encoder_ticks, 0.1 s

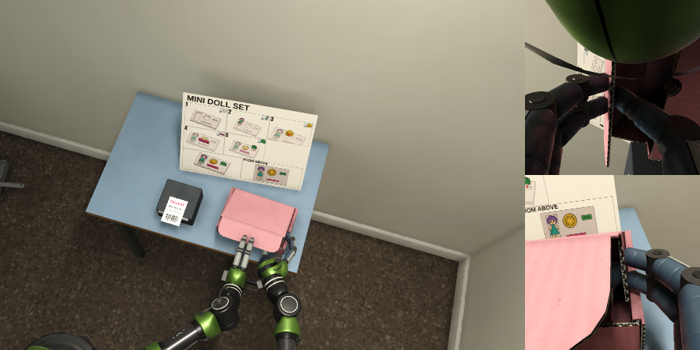R joints -12 -7 84 94 -27 -2, 610 -92 895, 97 -3 -22, -2 -100 0, 0, tips 0 2 141, 12 16 145, -12 18 146. L joints -41 -7 90 -46 -46 61, 555 5 924, 100 -2 7, 7 0 -100, 0, tips 0 5 144, 12 -9 146, -12 -8 146. Torso joints 696. Base. Camera 133 -53 2477, 38 4 -92, 26 -96 6
1916,1968,3001,3118,1738,2029,0,0,2,141,12,16,145,-12,18,146,1586,1965,3070,1527,1526,2745,0,0,5,144,12,-9,146,-12,-8,146,696,0,0,2048

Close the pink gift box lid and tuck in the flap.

1913,1964,3007,3109,1738,2038,0,0,17,130,12,-2,138,-12,0,138,1598,1964,3167,1696,1394,2587,0,0,-12,134,12,6,139,-12,8,138,696,0,0,2048
